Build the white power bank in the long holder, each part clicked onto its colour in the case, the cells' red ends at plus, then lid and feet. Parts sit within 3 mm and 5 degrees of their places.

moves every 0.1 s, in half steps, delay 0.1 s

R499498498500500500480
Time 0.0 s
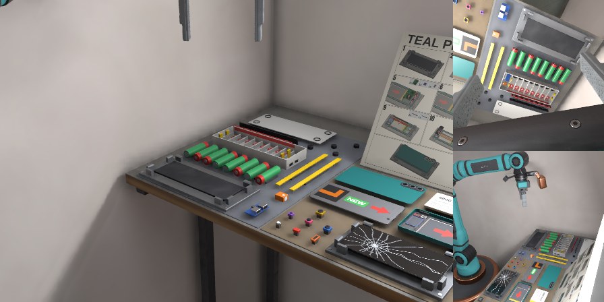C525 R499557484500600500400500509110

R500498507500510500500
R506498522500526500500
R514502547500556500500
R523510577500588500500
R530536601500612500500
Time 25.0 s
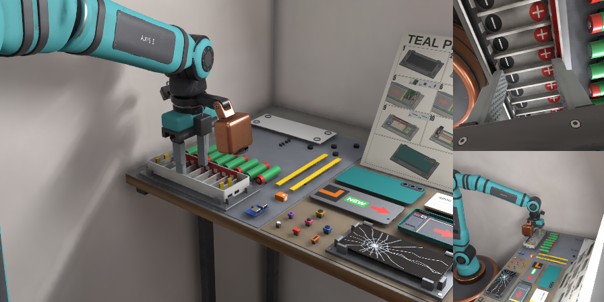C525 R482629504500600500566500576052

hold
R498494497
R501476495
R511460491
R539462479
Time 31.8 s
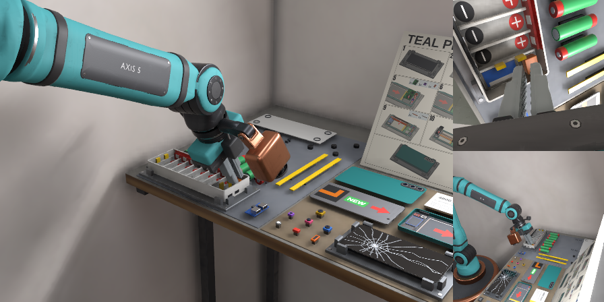C525 R504627490528591532559458569000

R502496503465500530500
R502496503465500530500
R502496503465500530500
R502496503466500529500
R501504502476500522500
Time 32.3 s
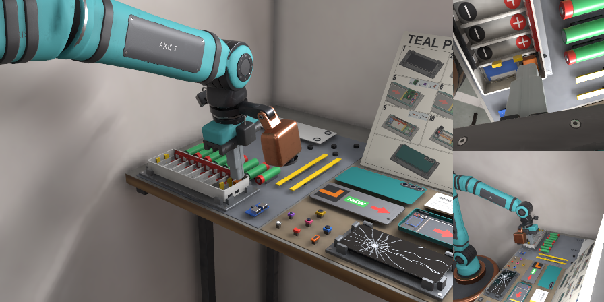C525 R505626491507599508565489575000

R500514500
R499522498
R499522498
R499522498
R499518498
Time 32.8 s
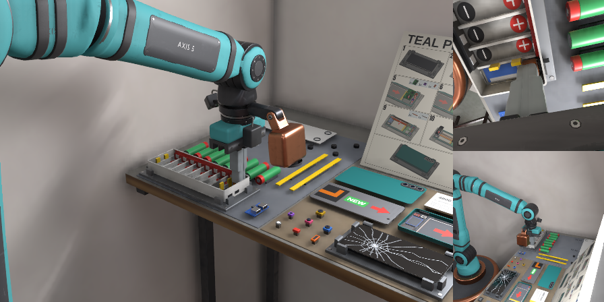C525 R506629491500600500565500576000

R499520498
hold
hold
R499496498
R499474498
R503458489
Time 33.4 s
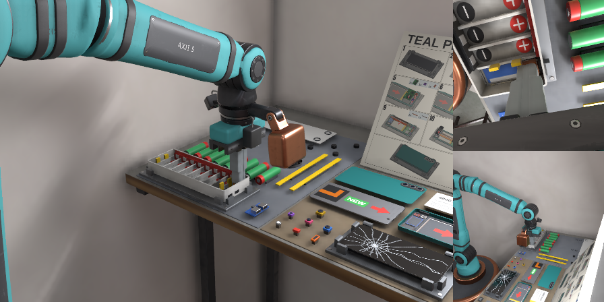C525 R506629491500600500565500576000

R506448475
R518458448
R528476423500500500540
R535490407500500500540
R535500407500500500540
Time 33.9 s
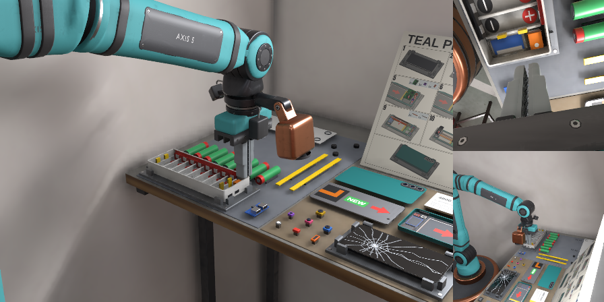C525 R509622483500600500565500576014

R527510428499500498521
R516518453
R507518477
hold
R500500496
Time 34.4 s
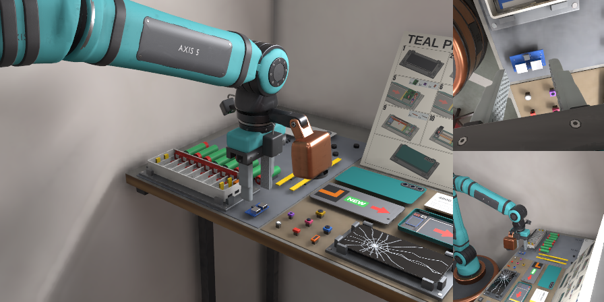C525 R514625472500600500565500576046

hold
hold
R498516497
R498532497
R498540497
R499534498
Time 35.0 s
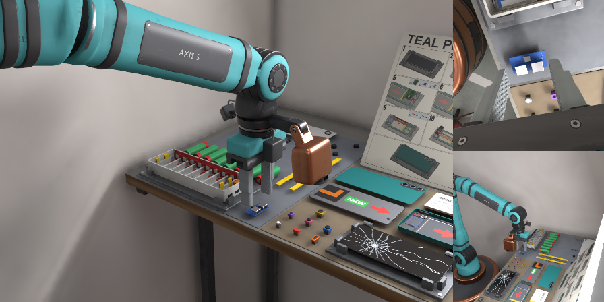C525 R514628471500600500565500576046

hold
hold
hold
R497496499500500500477
hold
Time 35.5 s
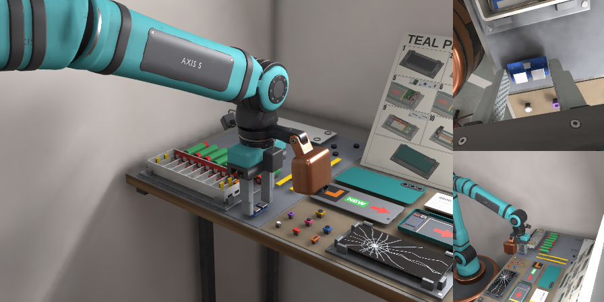C525 R514632471500600500565500576038

hold
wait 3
R496474500
R491452505
R477438523
R458444543
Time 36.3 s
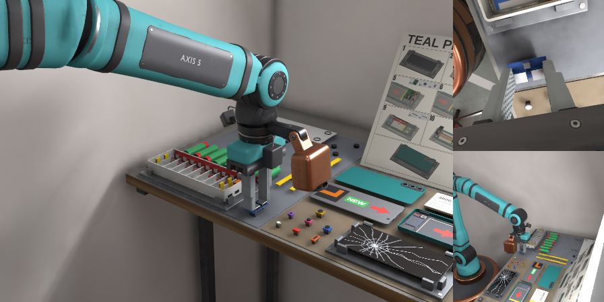C525 R513628472500600500566500576033

R440462564
R431480572
R442498558
R459510541
R479510520
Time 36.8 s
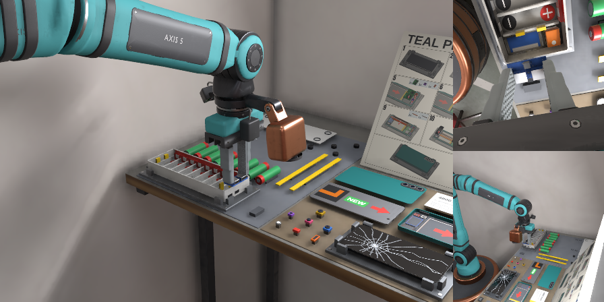C525 R503622483501600499565500576033

R491506508
hold
hold
hold
R499514498
R499528498
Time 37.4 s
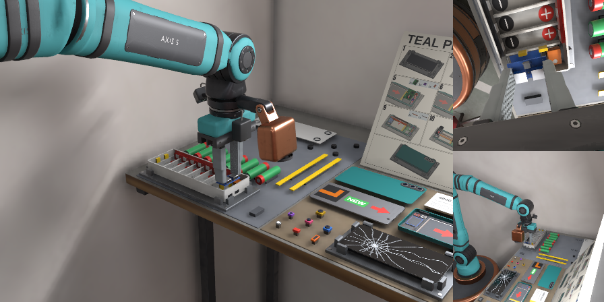C525 R501624485500600500565500576033

R499532498
R497526499
hold
R497504499502500499510
hold
